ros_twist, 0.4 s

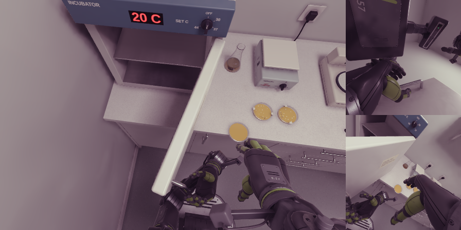R 292 45 1259, 0 0 -100, 100 0 0, 96, tips 15 -12 123, 21 106 124, 4 106 125, -13 107 122, -28 104 102. L 243 142 1117, -8 68 73, 98 17 -6, 39, tips 15 -20 124, 21 -74 125, 4 -73 125, -13 -75 122, -27 -78 109. Camera 233 199 1716, 37 6 -93, 14 -99 -1

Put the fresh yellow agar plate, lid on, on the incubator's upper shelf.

right_twist: {linear: {x: 0.001, y: 0.000, z: 0.000}, angular: {x: 0.00, y: 0.00, z: 0.00}}
right_gripper: {position: 0.096}
right_thumb: {thumb_x: 0.000, thumb_y: 0.000, thumb_z: 0.000}
right_index: {index_x: 0.000, index_y: 0.000, index_z: 0.000}
right_middle: {middle_x: 0.000, middle_y: 0.000, middle_z: 0.000}
right_ring: {ring_x: 0.000, ring_y: 0.000, ring_z: 0.000}
right_little: {little_x: 0.000, little_y: 0.000, little_z: 0.000}
left_twist: {linear: {x: 0.089, y: -0.150, z: -0.037}, angular: {x: 0.17, y: 0.72, z: -0.18}}
left_gripper: {position: 0.039}
left_thumb: {thumb_x: 0.000, thumb_y: 0.000, thumb_z: 0.000}
left_index: {index_x: 0.000, index_y: 0.000, index_z: 0.000}
left_middle: {middle_x: 0.000, middle_y: 0.000, middle_z: 0.000}
left_ring: {ring_x: 0.000, ring_y: 0.000, ring_z: 0.000}
left_little: {little_x: 0.000, little_y: 0.000, little_z: 0.000}
